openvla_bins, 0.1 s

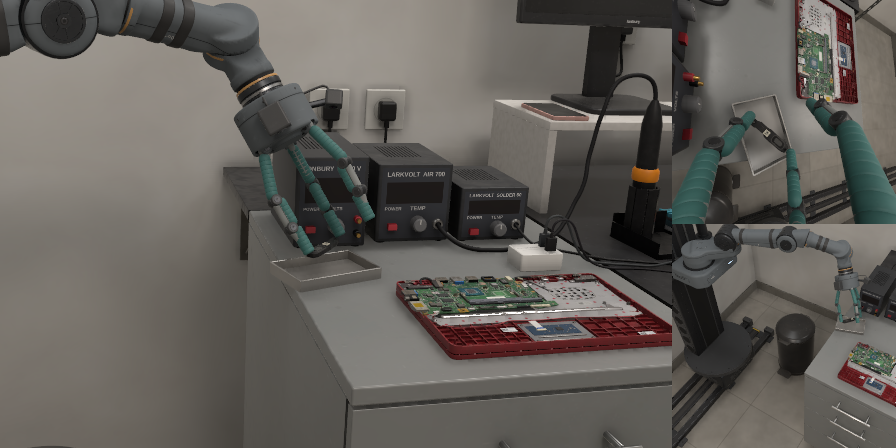R 1 7 1215, 49 87 -1, 75 -42 -51, 89. Base. Camera 424, 5 -96 -29

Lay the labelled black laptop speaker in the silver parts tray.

129 131 128 128 128 128 173 128 128 128
